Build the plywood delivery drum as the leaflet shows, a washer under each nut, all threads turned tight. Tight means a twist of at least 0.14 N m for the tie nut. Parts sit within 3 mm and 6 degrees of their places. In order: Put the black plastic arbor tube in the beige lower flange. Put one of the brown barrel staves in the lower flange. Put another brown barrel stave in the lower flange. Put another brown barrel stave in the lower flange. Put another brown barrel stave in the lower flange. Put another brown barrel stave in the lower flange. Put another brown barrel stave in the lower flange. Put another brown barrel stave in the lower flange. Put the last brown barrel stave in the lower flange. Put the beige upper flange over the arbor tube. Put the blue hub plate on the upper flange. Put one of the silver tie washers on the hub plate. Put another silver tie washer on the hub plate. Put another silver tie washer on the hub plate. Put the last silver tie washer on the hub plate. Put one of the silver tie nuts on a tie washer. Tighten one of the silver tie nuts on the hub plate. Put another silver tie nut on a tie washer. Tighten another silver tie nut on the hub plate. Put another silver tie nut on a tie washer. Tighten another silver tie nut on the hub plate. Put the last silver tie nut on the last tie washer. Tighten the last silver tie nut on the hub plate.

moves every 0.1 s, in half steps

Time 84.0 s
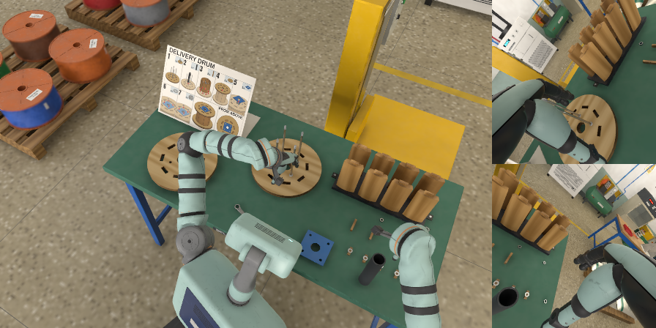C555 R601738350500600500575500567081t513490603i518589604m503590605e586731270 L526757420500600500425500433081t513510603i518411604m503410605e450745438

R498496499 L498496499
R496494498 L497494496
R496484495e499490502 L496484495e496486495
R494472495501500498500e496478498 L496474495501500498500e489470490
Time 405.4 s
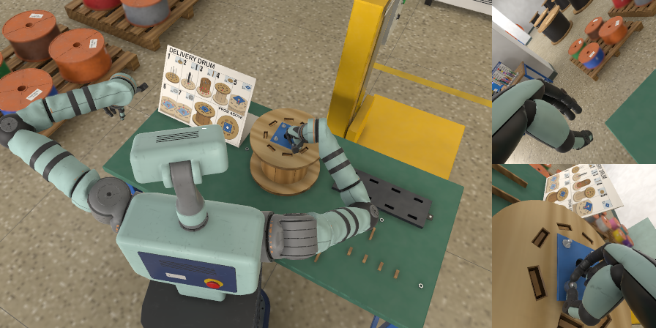C555 R536773460500600500453500588003t510528591i515549592m506537552e582756381 L390734462500600500583500445027t513480604i518441605m503441605e349687405

R504500500501502498500t500499500i500501500m500500501
Rt500498500i500502500
Rt500497500i500503500
Rt500497500i500503500
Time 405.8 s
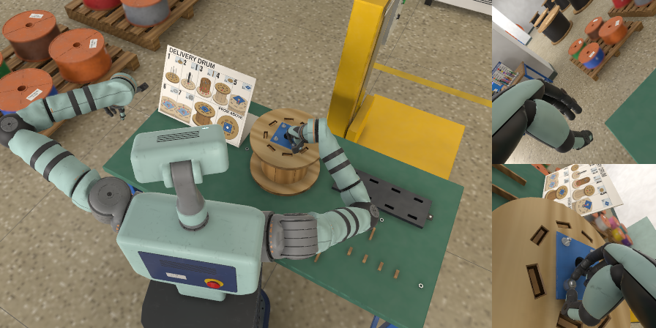C555 R537773460501600500454500589007t510525590i515552592m506537553e582756381 L390734462500600500583500445027t513480604i518441605m503441605e349687405

Rt501496500i499506500m500499503
Rt503497500i499504499m500500505
Rt504499500m500499506
Rm500500505
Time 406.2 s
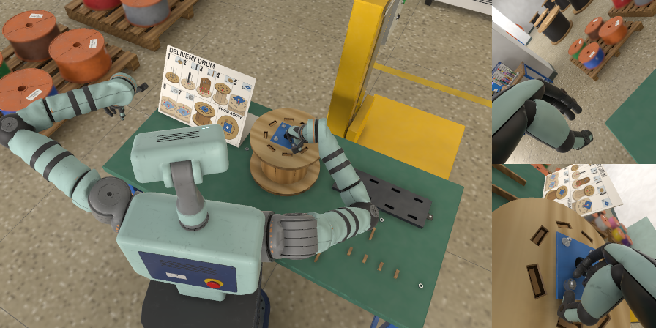C555 R537773460501600500454500589011t513523590i514556591m506537559e582756381 L390734462500600500583500445027t513480604i518441605m503441605e349687405

Rm499500504
Rt501500500
hold
Rm500500501
R499488497
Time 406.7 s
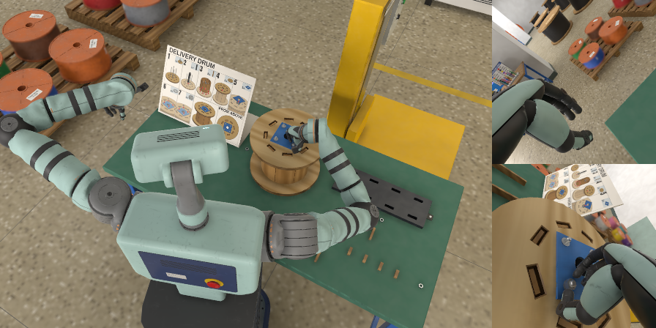C555 R537773460501600500454500589011t514523590i514556591m505537562e582756381 L390734462500600500583500445027t513480604i518441605m503441605e349687405

R496472500500496500500
R492466503500480500500
R493476505500448500500
R493486505500424500500
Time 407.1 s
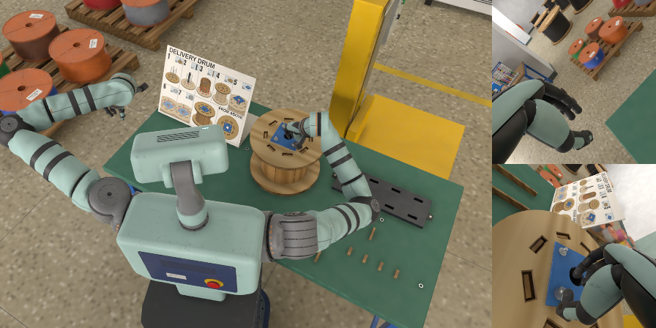C555 R535768461501600500437501578011t514523590i514556591m505537562e582752385 L390734462500600501583500445027t513480604i518441605m503441605e349687405

R491488504499414502500
R490490506499410502500
R489492508500410500500
R487494507500412500500
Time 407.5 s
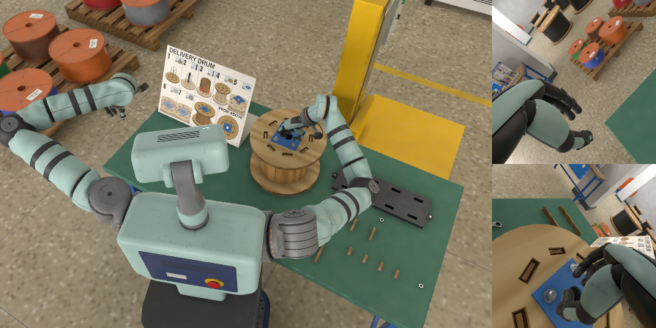C555 R533767463500600500402501521011t514523590i514556591m505537562e580742395 L390734462500600500583500445027t513480604i518441605m503441605e349687405

R487494507500412500500
R487494507500410500500
R487494507502410501500
R487494507503410499500
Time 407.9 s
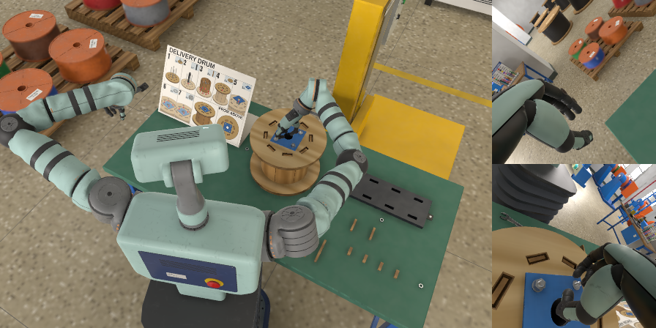C555 R530766465499600500411499454011t514523590i514556591m505537562e570727409 L390734462500600500583500445027t513480604i518441605m503441605e349687405

R487494507501410498500
R486494506501410498500
R486494506501410498500
R487494507501410498500
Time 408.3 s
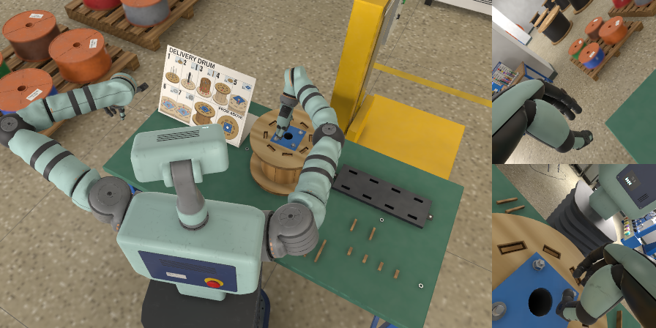C555 R527766467499600500460499408011t514523590i514556591m505537562e552714420 L390734462500600500583500445027t513480604i518441605m503441605e349687405

R487494507501410498500
R487494507501410498500
R488496505501408498500
R487498504501408498500
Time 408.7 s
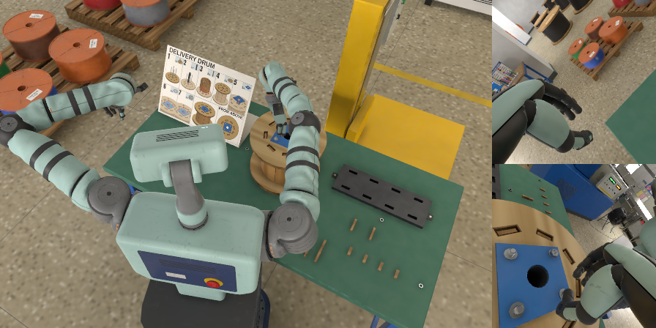C555 R524764470500600500527500404011t514523590i514556591m505537562e536706424 L390735462500600500583500445027t513480604i518441605m503441605e349687405

R487498504501410498500e487480500
R488496505501410498500
R490496506500410500500
R490496506500412500500
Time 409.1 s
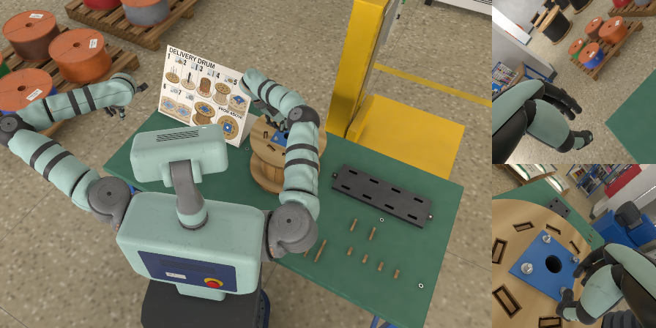C555 R521764472500600500583500444011t514523590i514556591m505537562e536700423 L390734462500600500583500445027t513480604i518441605m503441605e349687405

R490496506500412500500
R490494506500412500500
R490494506502412501500e540480487
R491496504502412501500e548488486
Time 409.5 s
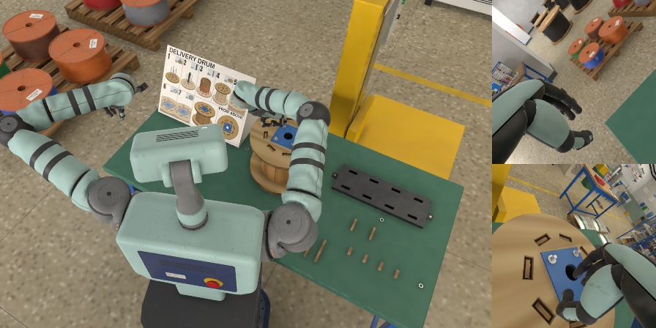C555 R519764474501600500600499510011t514523590i514556591m505537562e543694421 L390735462500600500583500445027t513480604i518441605m503441605e349687405

R490496506500412500500e551494484
R490494506499418502500e549496483
R491496504499428502500
R494496504500446500500
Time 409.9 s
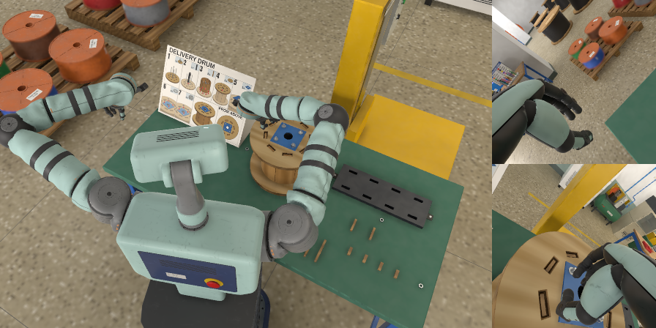C555 R516763475501600500578499562011t514523590i514556591m505537562e554692417 L390734462500600500583500445027t513480604i518441605m503441605e349687405

R498496499500474500500
R501496498
R503498499501500503500
hold
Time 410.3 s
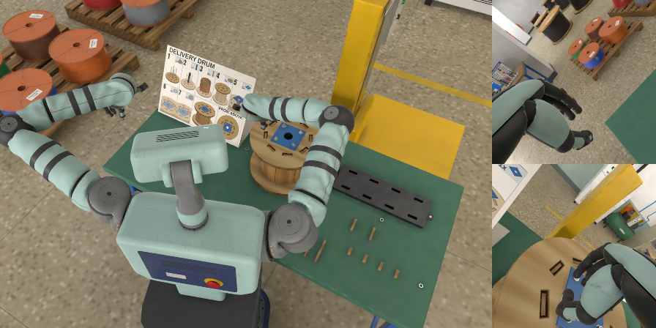C555 R516763476500600500566499575011t514523590i514556591m505537562e556692416 L390734462500600500583500445027t513480604i518441605m503441605e349687405

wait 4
R504496497
hold
hold
hold
B502506497
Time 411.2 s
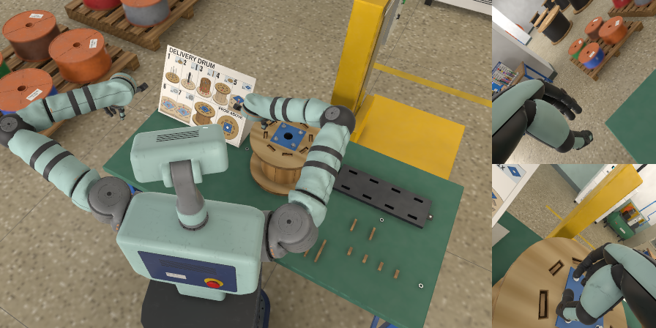C555 R516763476500600500566500575011t514523590i514556591m505537562e556692415 L390734462500600500583500445027t513480604i518441605m503441605e349687405

B505517492
B509529486
B513541480
B516550476
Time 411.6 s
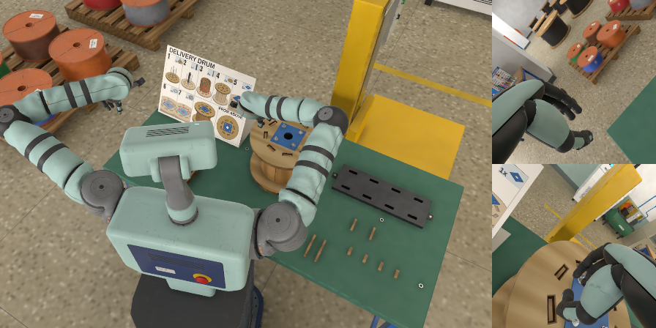C555 R512763479499600501569500572011t514523590i514556591m505537562e547692418 L385734470500600501581501441027t513480604i518441605m503441605e340687415

B517554474
B517555474
R505498494500500500500 B517552475
B515546477
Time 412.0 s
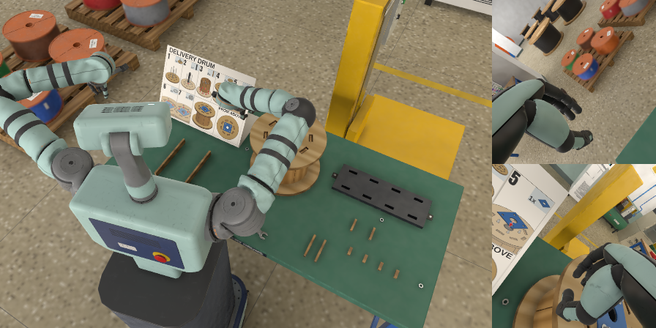C555 R497763488501600500574499567011t514523590i514556591m505537562e531692423 L370735490501600500576499435027t513480604i518441605m503441605e324687437

B511536482
B507524489
B504511495
hold
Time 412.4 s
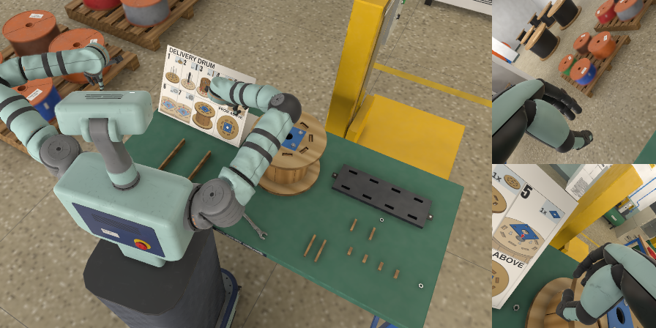C555 R492763492501600500577500564011t514523590i514556591m505537562e524692425 L365735499501600500574499432027t513480604i518441605m503441605e317687448

hold
hold
hold
hold
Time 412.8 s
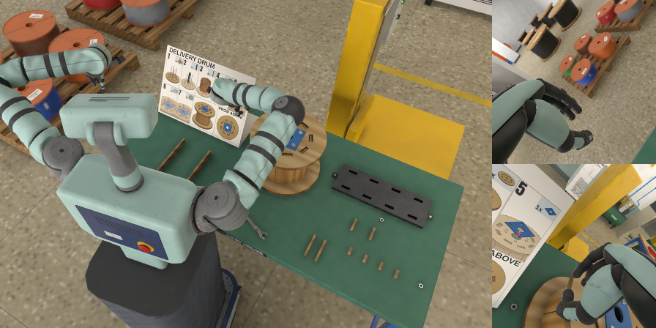C555 R494763491500600500577500564011t514523590i514556591m505537562e523692426 L367734498500600501573500432027t513480604i518441605m503441605e317687448

hold
hold
hold
hold
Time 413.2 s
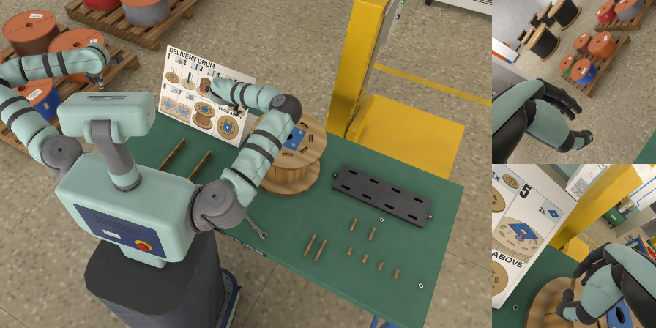C555 R493763492500600500577500564011t514523590i514556591m505537562e523692426 L366735498501600500574500432027t513480604i518441605m503441605e317687448

R498522499
R489550503
R483574507
R483590507
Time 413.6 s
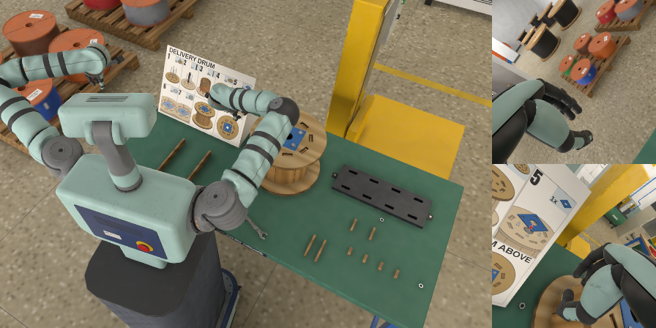C555 R491774493500600500577500564011t514523590i514556591m505537562e521699429 L366734498500600500574500432027t513480604i518441605m503441605e317687448

R488600505
R495600502
R504590493
R515582488e495548502
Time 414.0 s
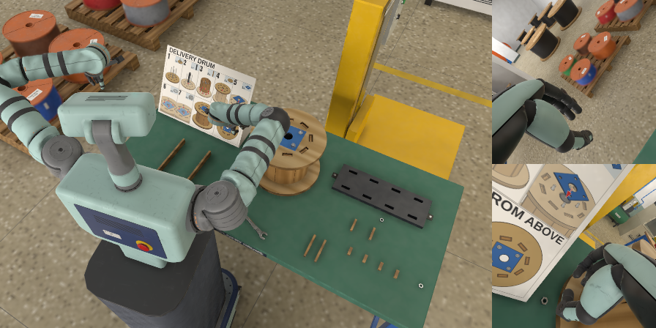C555 R489796494501600500577500564011t514523590i514556591m505537562e517713433 L366735498500600500573500432027t513480604i518441605m503441605e317687448

R523574485e498542499
R525566486
R519556489e496536498
R508542493e487522503
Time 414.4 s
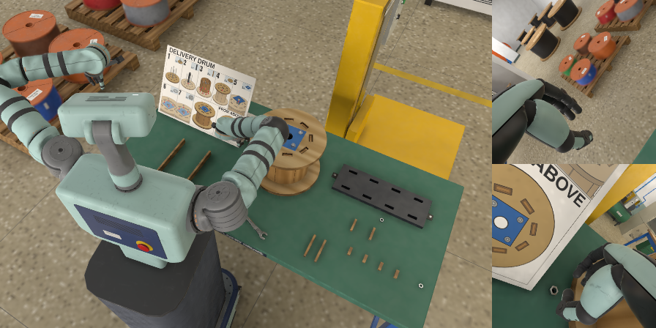C555 R494811491500600500577500564011t514523590i514556591m505537562e516722432 L366734498500600500574500432027t513480604i518441605m503441605e317687448

R503522495e489510503
hold
hold
hold
hold
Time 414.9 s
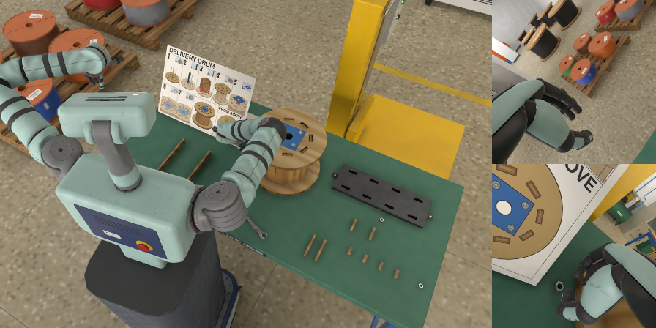C555 R494814491500600500577500564011t514523590i514556591m505537562e515723433 L366734498500600500574500432027t513480604i518441605m503441605e317687448

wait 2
R500498500
hold
R501496498
hold
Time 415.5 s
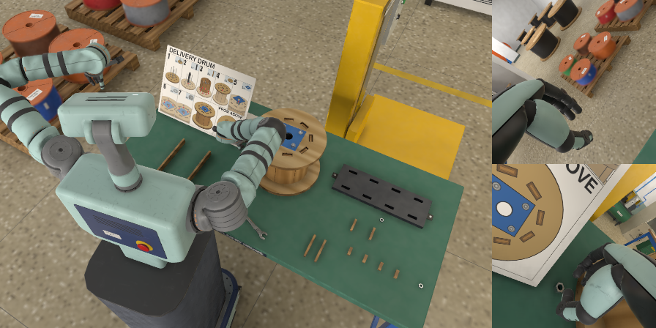C555 R494814491500600500577500564011t514523590i514556591m505537562e515723433 L366734498500600500574500432027t513480604i518441605m503441605e317687448

hold
R504514500501494498500
R506530501504490497500
R505528498504492497500
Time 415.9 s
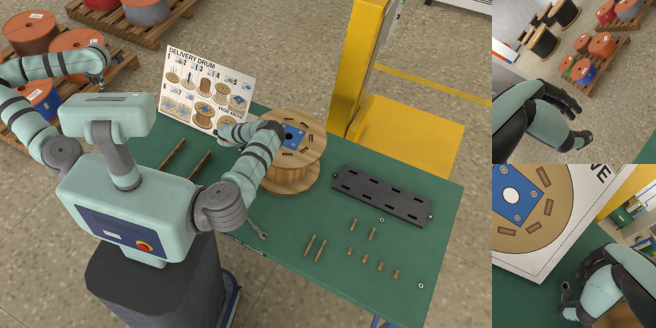C555 R495819492502600501574498567011t514523590i514556591m505537562e514726433 L366734498500600500574500432027t513480604i518441605m503441605e317687448

R505518498
R502516496
R501512498
R501506498
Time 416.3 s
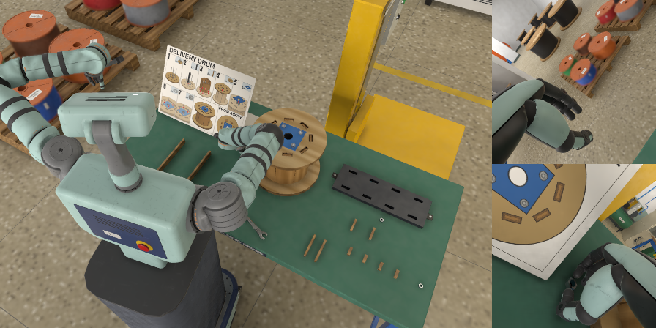C555 R495822492502600502573497568011t514523590i514556591m505537562e513729432 L366734498500600500574500432027t513480604i518441605m503441605e317687448

hold
hold
Rt501504500i501495500
hold
hold
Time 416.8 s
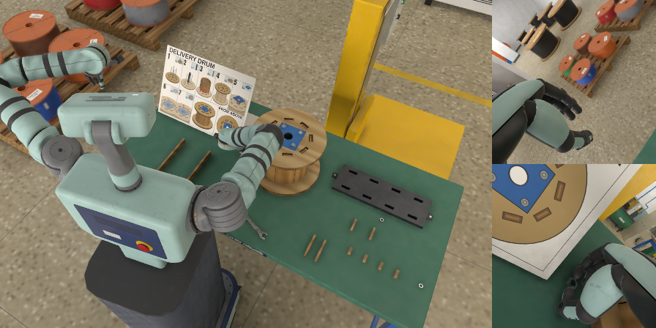C555 R495822492502600502573497568007t514525590i515553591m505537562e513729432 L366734498500600500574500432027t513480604i518441605m503441605e317687448

Rt500502500i500496500
Ri500496500
Rt500498500i500499500
Rt500500499i500498499m500500499
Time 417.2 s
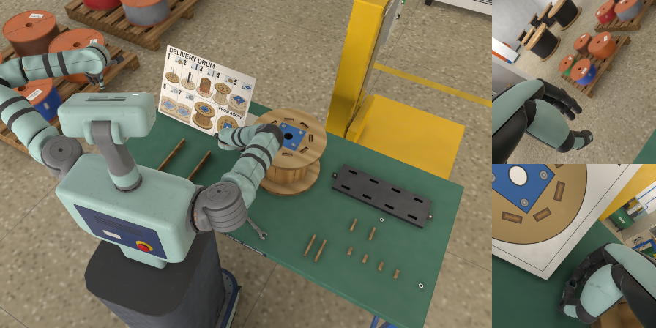C555 R495822492502600502573497568005t515526590i515550591m505537562e513729432 L366734498500600500574500432027t513480604i518441605m503441605e317687448

Rt501503498i501497498m500500497
Rt501505498i501496498
Rt501506498i501495498m500500497
Rt500505499m500500497
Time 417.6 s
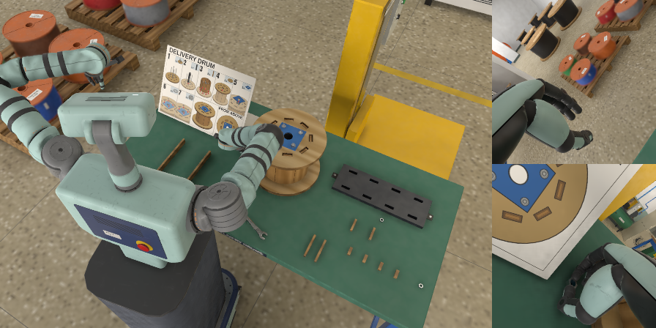C555 R495823492502600502573497568004t515527589i516550591m505537559e513730432 L366734498500600500574500432027t513480604i518441605m503441605e317687448

hold
R501496498i501494498m500500497
R501492498t500505498
R501490498t500506498m500500498
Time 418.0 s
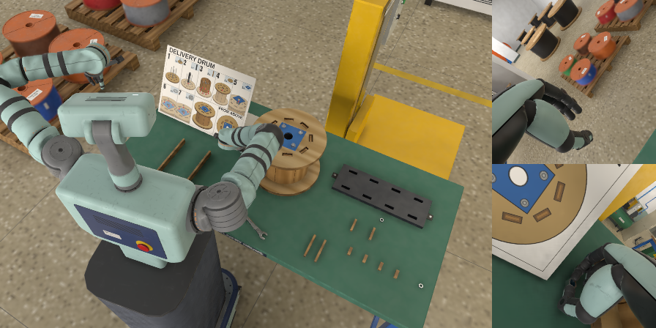C555 R495822492502600502573497568003t515527590i516549591m505537556e513729432 L366734498500600500574500432027t513480604i518441605m503441605e317687448

R502486496i501494497m500500498
R502482496
R501480498
R501478498m500501499
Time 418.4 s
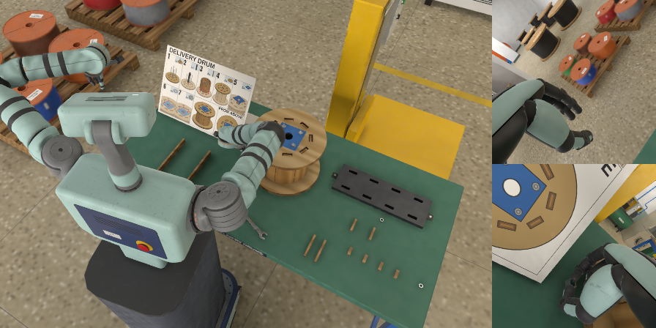C555 R495819492502600502573497568003t515528590i516549592m505537554e514727433 L366734498500600500574500432027t513480604i518441605m503441605e317687448

R499476497
R501478498
hold
hold
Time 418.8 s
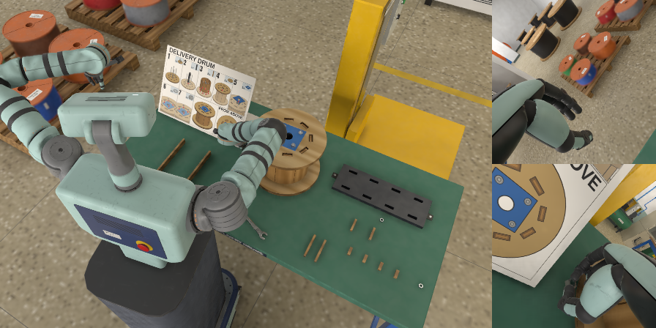C555 R495815492502600502573497568004t515528590i516549592m505538553e515724433 L366734498500600500574500432027t513480604i518441605m503441605e317687448

hold
R495482502499496502500
R488462505495492504500
R483450507496490503500
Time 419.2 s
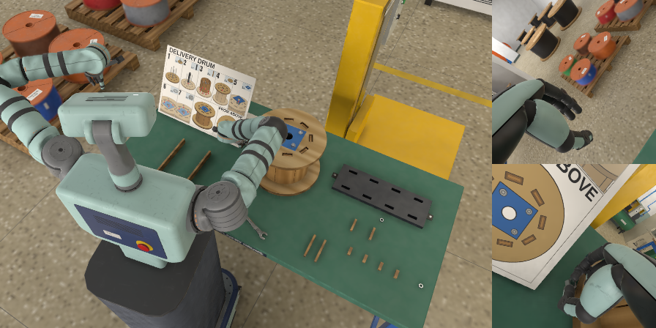C555 R494812493501600500571499570003t515528590i516549592m505538553e516721433 L366734498500600500574500432027t513480604i518441605m503441605e317687448

R480440508499486502500
R483418507500480500500
R489400503500474500500
R496388500500470500500
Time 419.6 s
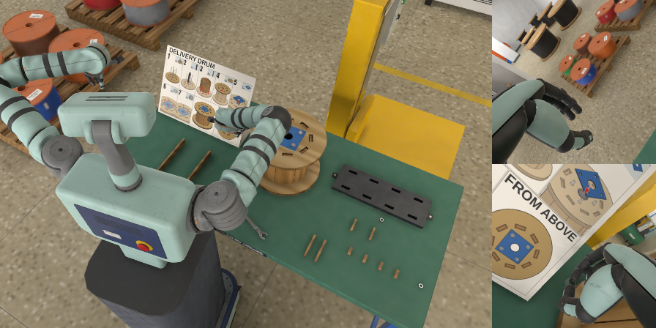C555 R490798495501600500562499578003t515528590i516549592m505538553e518708431 L366735498500600500574500432027t513480604i518441605m503441605e317687448

R499380497500468500500
R502380496499470502500
R505390496497472501500e531440462
R512410490498474499500
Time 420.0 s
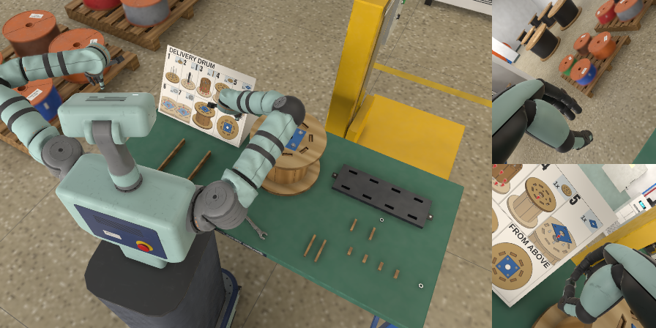C555 R490770494500600500540500592003t515528590i516549592m505538553e525691424 L366734498500600500574500432027t513480604i518441605m503441605e317687448

R518430482500476500500
R528452476500478500500
R539470468500478500500
R551488458499476502500
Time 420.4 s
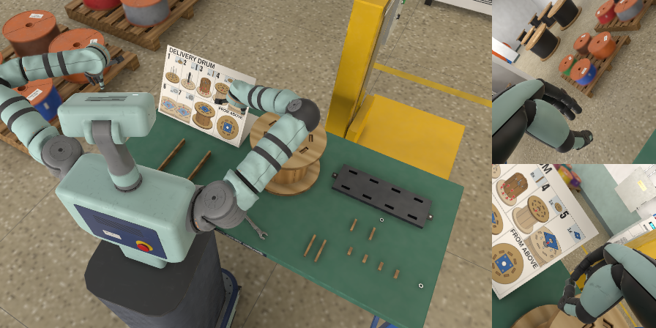C555 R494759491501600501525499597003t515528590i516549592m505538553e534685413 L366735498501600500574500432027t513480604i518441605m503441605e317687448

R562504449497474501500
R577518438498474499500
R586528429500472500500
R579528433499474502500
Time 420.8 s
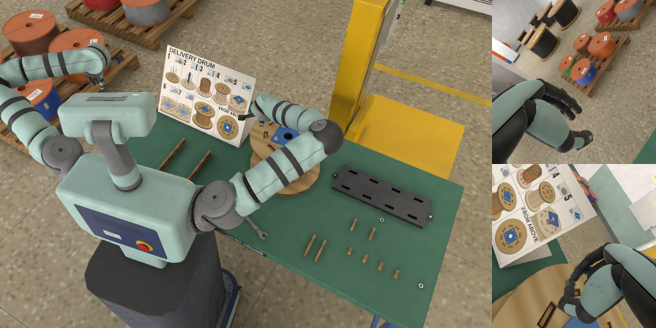C555 R511762477501600501502499600003t515528590i516549592m505538553e547687396 L366734498501600500573500432027t513480604i518441605m503441605e317687448

R566524442499478502500
R549516458500484500500
R532512472498488499500
R516504486
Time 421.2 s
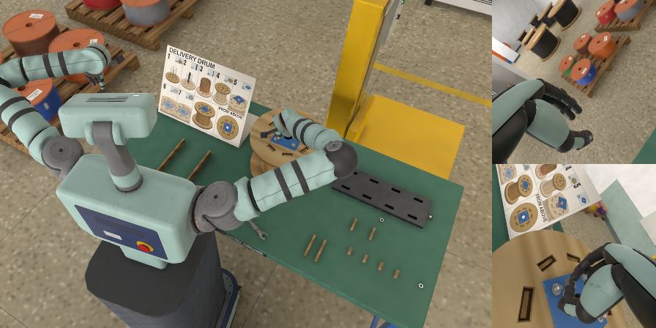C555 R522767468500600501489499599003t515528590i516549592m505538553e552690384 L367734498500600500574500432027t513480604i518441605m503441605e317687448

hold
hold
R499498497
hold
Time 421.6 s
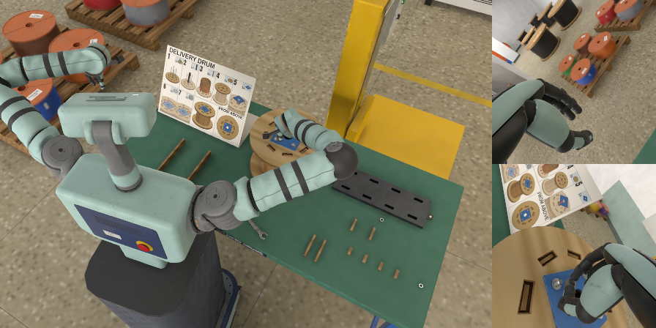C555 R524767467500600500488500599003t515528590i516549592m505538553e552690383 L366734498500600500574500432027t513480604i518441605m503441605e317687448

R495502497505500494500
R488508496509500487500
R488510496509500487500
R492506498507500490500
